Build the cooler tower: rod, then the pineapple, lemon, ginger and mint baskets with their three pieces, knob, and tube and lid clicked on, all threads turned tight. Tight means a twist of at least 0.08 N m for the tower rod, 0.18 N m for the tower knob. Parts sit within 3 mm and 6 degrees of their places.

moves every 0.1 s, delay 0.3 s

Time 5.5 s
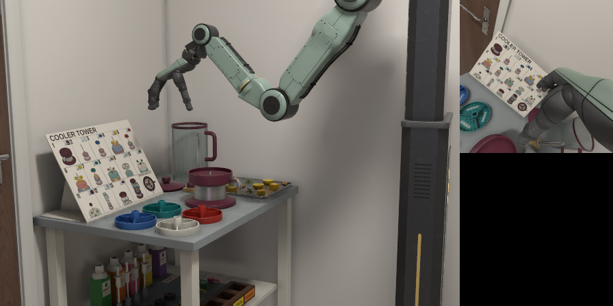C510 R446550783500600500407500536115t519487648i527625649m505626650r484626645e533545740

hold
Rm500498500
Ri497500500m500477498r500488501
Ri495500500m501448482r500451492
Ri493500499m502435455r502430465
Rm502452449r503439438
Rm502479463r504471444
Rm501495485
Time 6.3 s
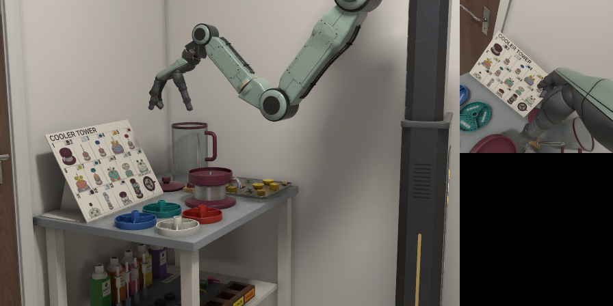C510 R446550783500600500407500536099t519487648i524624649m506586640r483593643e533545740

Rm501498492
Ri500501500m500500495
R503503507500499500500t500503501i500497500m500500496r500500499
R508507519500497500500t500507501i500494500
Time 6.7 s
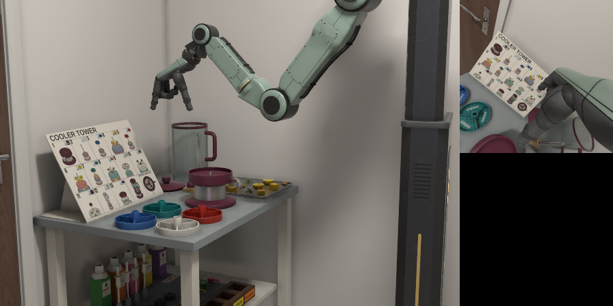C510 R446550783500600500407500536080t520487647i520621650m508553595r487548581e533545740

R513511531500494500500t500510501i500491500
R517513540500492500500t500511500i500490500
R519516543500491500500t500510500i500490500
R520517543500490500500t500511500i500489500
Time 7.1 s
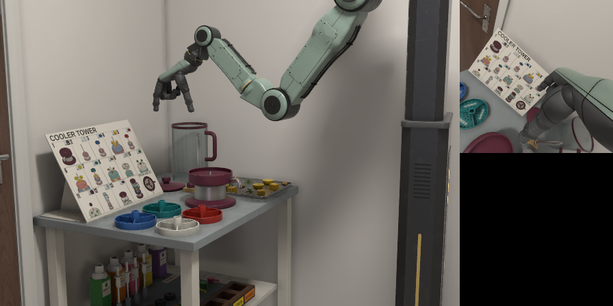C510 R448552788500600500405500532073t520492649i520616650m508552590r487548580e534545742

R520517543500489501500t500511500i500489500
R518518543500489501500t500511500i500489500
R518520543500490500500t500511500i500489500
R518519543501490500500t500510500i500489500
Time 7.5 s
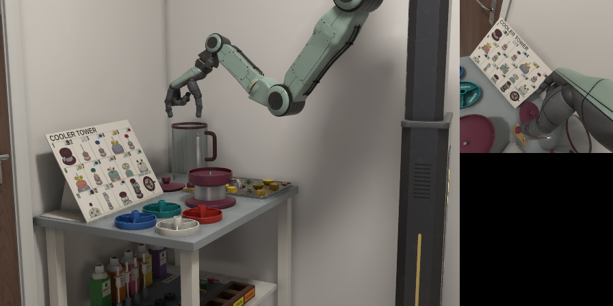C510 R456559808500600500402500518053t520505649i520602650m508552590r487548580e539543752

R516518537501492500500t500510500i500489500
R512517528500495500500t500510500i500495500
R507512516500497500500t500510500i500496500
R503505506t500503499i500494499m500500499r500500499
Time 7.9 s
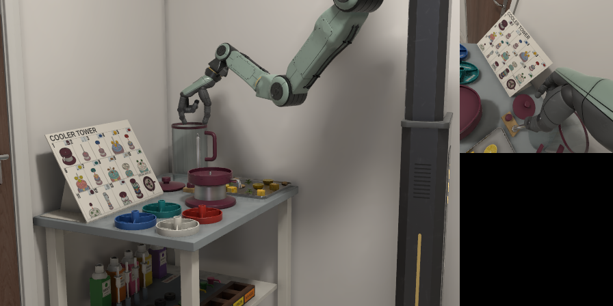C510 R464568827500600500400500502033t520518649i520589650m508552590r487548580e542536764

R501501501t501514497i502481496m500500497r500500497
R500500500501500500500t500501500i500499500m500501500r499500500
Rt500502500i499500500m500500501r500500501
Rt499496502i498510502
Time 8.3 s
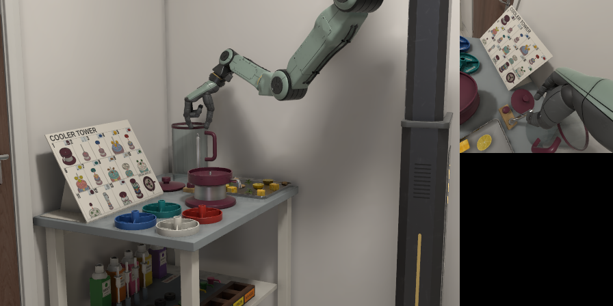C510 R467572833500600499400500498020t520528648i520581650m508552589r487548579e543532769

Ri499505501
R499497502
R498493507
R498496510
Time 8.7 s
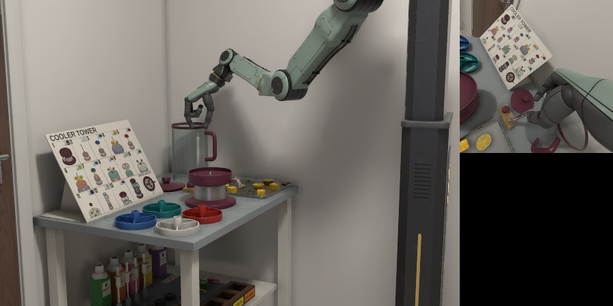C510 R467572833500600500400500497017t519530649i520580650m508552590r487548580e543532769

R498504508
R499507505
R500504501
R500501499
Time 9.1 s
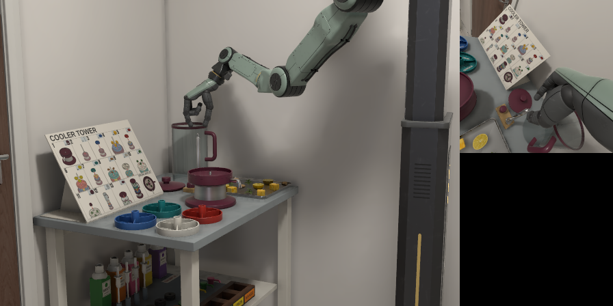C510 R466571836500600500400500497018t519530649i520582650m508552590r487548580e542530771

hold
hold
R500502500
R500512500
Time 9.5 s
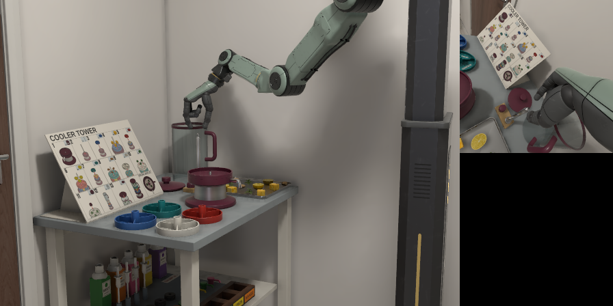C510 R466573837500600500400500497018t519530649i520582650m508552590r487548580e542529772

R500521499
R501523499
R500521500
R500519500
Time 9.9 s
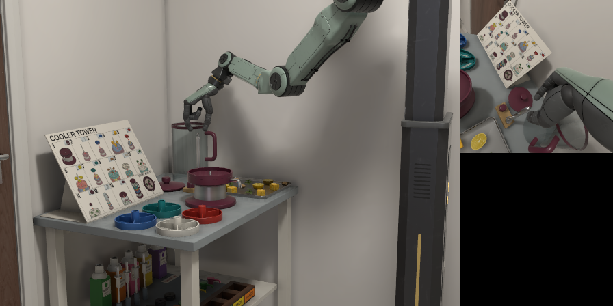C510 R466576837500600500400500497018t519530649i520582650m508552590r487548580e542529772

R500517499
R500510500
hold
hold
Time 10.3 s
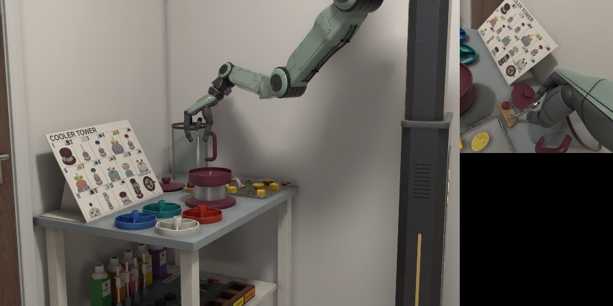C510 R466586837500600500400500498018t519530649i520582650m508552590r487548580e543530771

hold
Rt500504500i500497500
Rt500508500i501494500
hold
Rt500506500i501494500
Rt500506500i500494500
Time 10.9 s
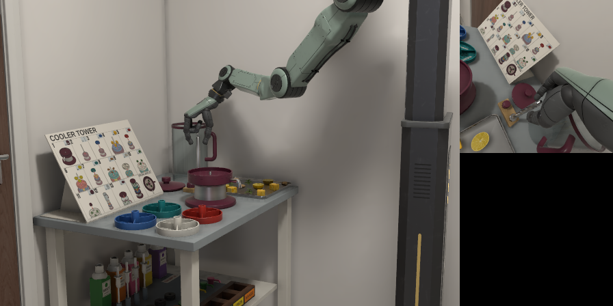C510 R466587837500600500400500497018t519530649i520582650m508552590r487548580e543531771

Rt500506500i500494500
Rt500506500i501494500
Ri501494500
Rt500506498i501494498m500500499r500500499
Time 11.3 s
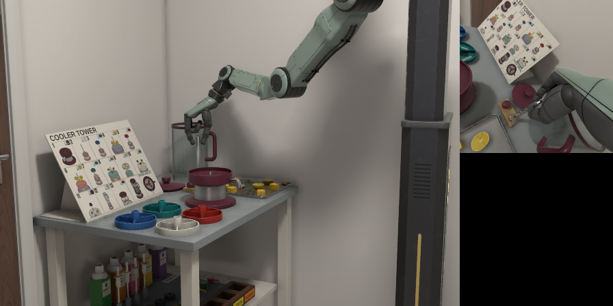C510 R466587837500600500400500497005t519539649i521575650m508552589r487548580e543531771

Rt501512496i502489496m500500496r500500497
Rt502517494i503485494r500500496
Rm500500496
Rt502517494i502484494m500500496r500500497
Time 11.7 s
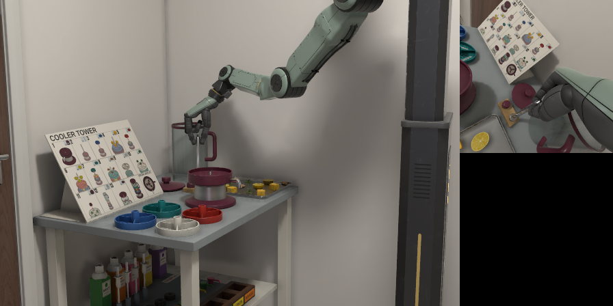C510 R466587837500600500400500498001t519542650i521571651m508552589r487548580e543531771

Rm500500496r500500497
Rm500500496r500500497
Rm500500496r500500497
R500495500t503517495m500500496r500501497e500496500
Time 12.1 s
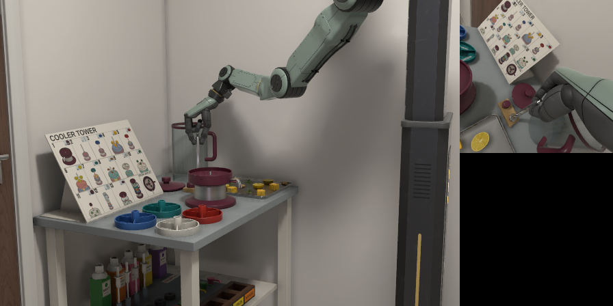C510 R466587837500600500400500497000t519543649i522570650m508552584r487548575e543531771

R500486500e500488500
R500478500m500501497r500501497e500482500
R500475499e500481500
R500478499e500481500
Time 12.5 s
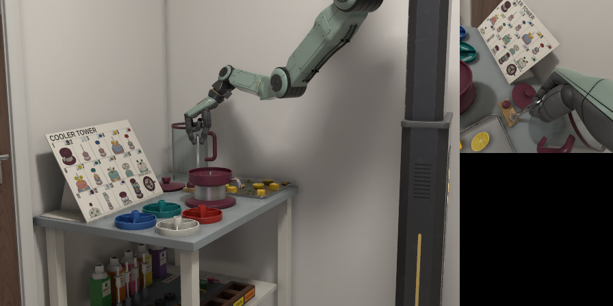C510 R466587837500600500400500497000t519543649i521570650m508553579r487549571e543530771

R500480500m500501499r499502499e500481500
R500482500e501481500
R500484500e501481500
R501490499e501483500
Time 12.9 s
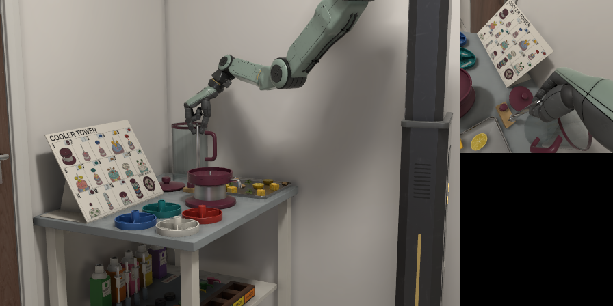C510 R466577837500600500400500498000t519543649i521570650m508554576r487550569e543522771

hold
R500500500
hold
hold
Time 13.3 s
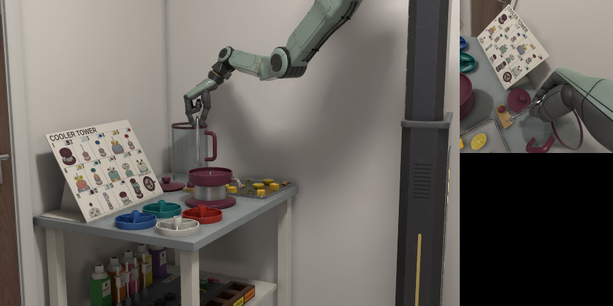C510 R466570837500600500400500497000t519543649i521570650m508554576r486552568e543514771

Rt504517495r500500499
R502496493500498500500
R504491480500496500500
R507487467500493500500
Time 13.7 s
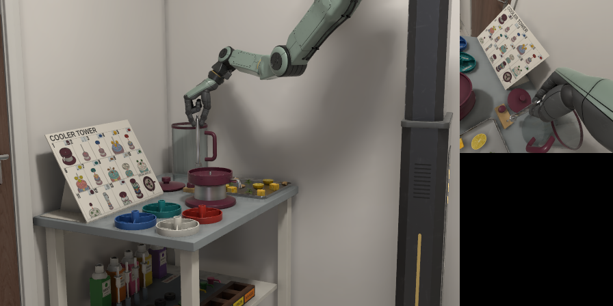C510 R466570837500600500400500497000t519543649i521570650m508554576r486552568e543513771

R509484458500490500500
R510483453500487500500
R510483451499485500500
R510486450499485500500
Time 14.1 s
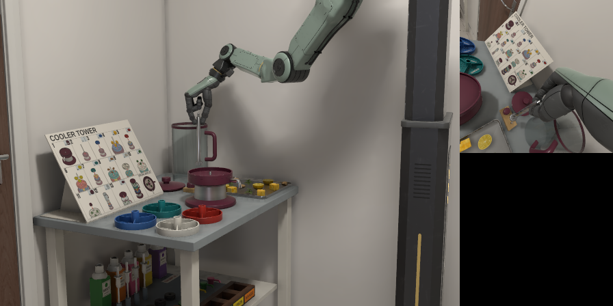C510 R468567829500600500400500491000t519543649i521570650m508554576r486552567e545519765

R510490450499485499500
R510496449499485499500
R510500448498486499500
R509504453498488499500
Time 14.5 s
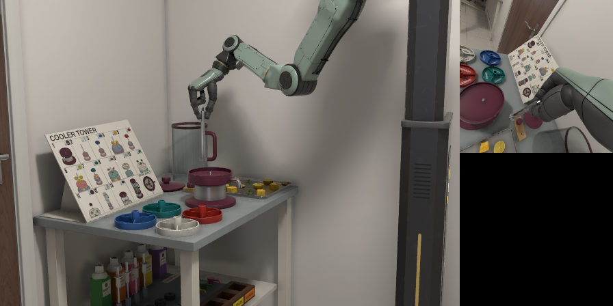C510 R472560808499600501404499471000t519543649i521570650m508554576r486552567e549529755

R508508464499492500500
R505508477499495500500
R502505490
R500502498
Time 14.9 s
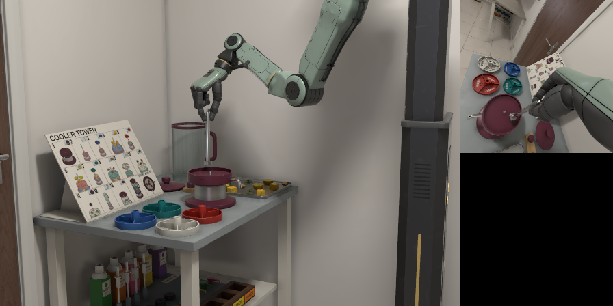C510 R477560786500600501412500452000t519543649i521570650m508554576r486552567e553535744

hold
hold
hold
hold
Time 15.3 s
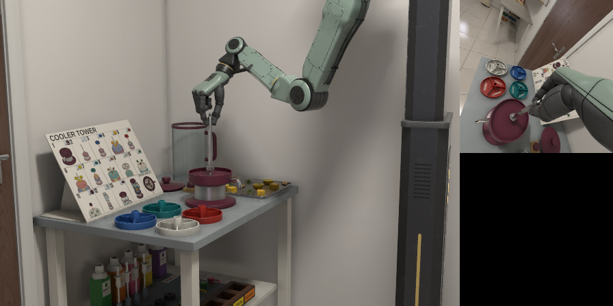C510 R479562780500600501414500448000t519543649i521570650m508554576r486552567e555538740

hold
R500500500
R500501499
hold
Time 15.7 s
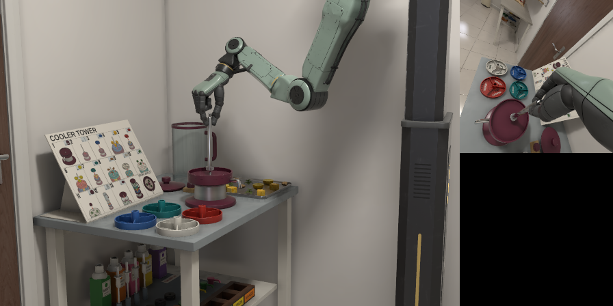C510 R479562780500600500414500448000t519543649i521570650m508554576r486552567e555538740

R500501499
hold
R500501500
R500501500
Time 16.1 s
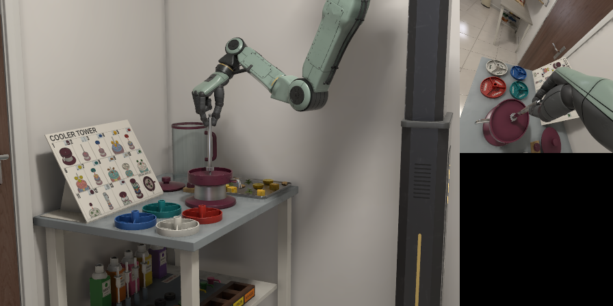C510 R479563780500600500414500448000t519543649i521570650m508554576r486552567e555538740

R500502500
R500502500t504517494i502485495
R500502499
R500502499
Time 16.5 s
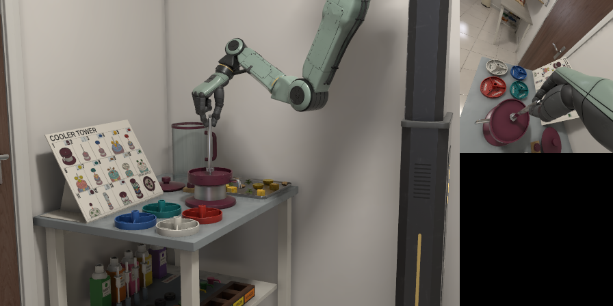C510 R479563779500600500414500448000t519543649i521570650m508554576r486552567e555538740

hold
R499501499
R499502499
hold
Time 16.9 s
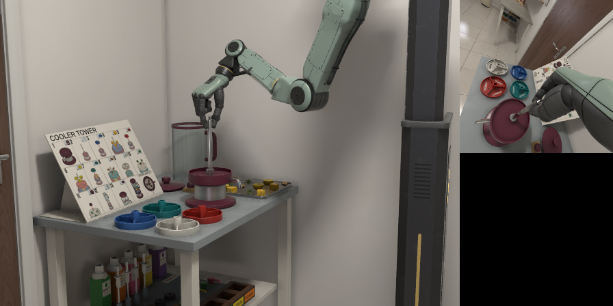C510 R479564779500600500414500448000t520543649i521571650m508554576r486552567e555538740

hold
hold
hold
R500499499500519500500t503516495i502486495
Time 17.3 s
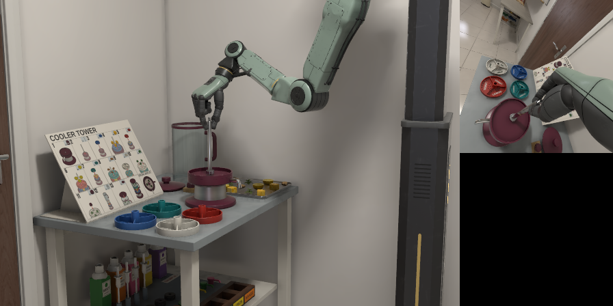C510 R478565779500600500414500449000t520543649i521570650m508554576r486552567e556538739

R500499499500538500500t503515495
R501499498500542500500i502487496
R500499499500540500500t503514495i502488496
R500499499501538500500t504514496
